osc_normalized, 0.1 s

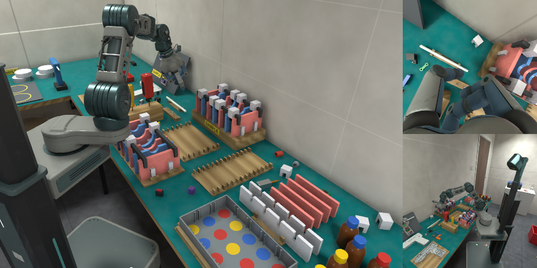R 624 -125 159, 29 -20 -94, -69 -72 -5, 43, tips 0 -31 158, -14 0 132, 0 31 158, 23 0 97. Base. Camera -512 -785 699, 77 37 -53, 44 -90 1

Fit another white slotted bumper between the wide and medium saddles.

[0.125, -0.058, -0.075, 0.001, -0.016, -0.025, 0.48, 0.000, 0.000, 0.000, 0.000, 0.000, 0.000, 0.000, 0.000, 0.000, 0.000, 0.000, 0.000, 0.000, 0.000, 0.000]
